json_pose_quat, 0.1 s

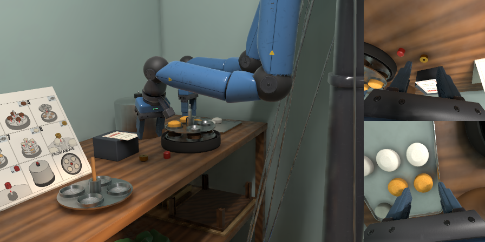R 480 -402 66, -1 1 -100, 26 97 1, 57. L 472 106 114, 27 -32 -91, 76 65 0, 52. Base. Camera 55 1144 398, 28 -94 -22, -96 -28 -4
{"right": {"position": [0.480, -0.402, 0.066], "rotation": [0.004, -0.129, -0.992, -0.003], "gripper": 0.057}, "left": {"position": [0.472, 0.106, 0.114], "rotation": [0.195, 0.408, 0.887, -0.088], "gripper": 0.052}, "base": [0.000, 0.000, 0.000]}

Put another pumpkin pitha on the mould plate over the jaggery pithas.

{"right": {"position": [0.481, -0.404, 0.066], "rotation": [0.002, -0.129, -0.992, 0.000]}}
